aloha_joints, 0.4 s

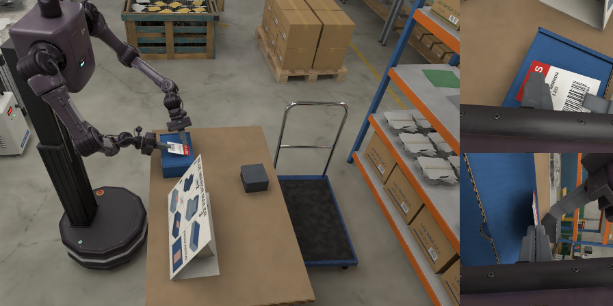R joints 30 18 -116 73 67 -35 -36, 447 -11 116, 91 22 -34, 33 8 94, 0. L joints 25 25 -49 78 -38 -25 33, 527 16 129, 34 -51 -79, -83 -55 0, 0. Torso joints 946. Base. Camera 726 -1238 1288, 2 72 -69, 100 4 6
[0.435, 0.435, -0.848, 1.362, -0.668, -0.441, 0.568, 0.00, 0.531, 0.322, -2.019, 1.277, 1.174, -0.614, -0.632, 0.00, 0.946, 0.000, 0.000, 0.000]

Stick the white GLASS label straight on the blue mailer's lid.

[0.437, 0.374, -0.886, 1.218, -0.590, -0.381, 0.487, 0.00, 0.497, 0.296, -2.014, 1.201, 1.160, -0.589, -0.598, 0.14, 0.946, 0.000, 0.000, 0.000]
